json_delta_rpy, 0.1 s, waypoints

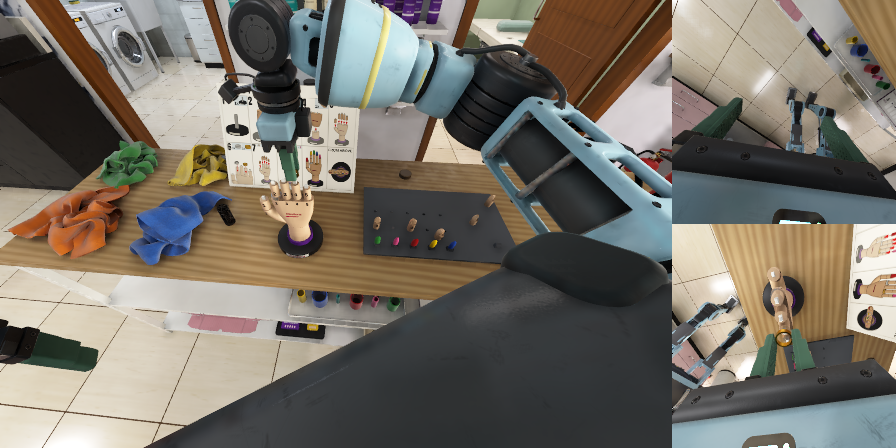R 543 -100 1038, 0 0 -100, 89 -46 0, 22. L 327 263 1032, 0 0 -100, 0 -100 0, 110. Base. Head -24 51. Camera 180 -31 1313, 57 -26 -78, -41 -91 0

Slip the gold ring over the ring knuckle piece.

{"right": {"position": {"x": 0.0, "y": -0.1, "z": -12.0}, "grip": 0.00}, "left": {"position": {"x": 0.0, "y": 0.2, "z": 0.0}}, "base": {"forward": 0.0, "left": -0.2, "turn_left": 0.0}, "head": {"pan": -0.6, "tilt": 0.0}}
